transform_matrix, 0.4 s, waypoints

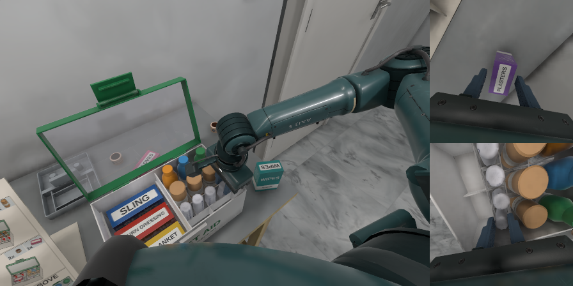R 361 -161 81, 12 3 -99, 96 25 12, 25. L 531 580 93, -1 1 -100, 77 64 1, 56. Base. Head -22 47. Camera 103 -30 552, 63 -26 -73, -38 -92 0
right matrix: -0.249 0.961 0.119 0.361 0.968 0.247 0.030 -0.161 0.000 0.122 -0.992 0.081; gripper: 0.025
left matrix: -0.641 0.767 -0.005 0.531 0.767 0.641 0.015 0.580 0.015 0.005 -1.000 0.093; gripper: 0.056
base: 0.000 0.000 0.000
head: -0.392 0.822

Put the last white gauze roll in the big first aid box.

right matrix: -0.249 0.961 0.118 0.361 0.969 0.247 0.030 -0.162 0.000 0.122 -0.993 0.081; gripper: 0.040
left gripper: 0.053
head: -0.390 0.821
